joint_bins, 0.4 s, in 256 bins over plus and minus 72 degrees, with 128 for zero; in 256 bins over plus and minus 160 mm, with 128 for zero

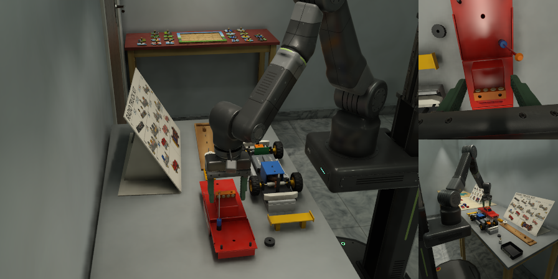R joints -34 45 89 0 45 124, 503 224 101, 0 0 -100, 100 1 0, 72. Torso joints 446. Base. Camera 673 1165 776, -11 -88 -47, -99 13 0

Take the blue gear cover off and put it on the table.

130 114 143 128 127 126 167 128 128 128 128
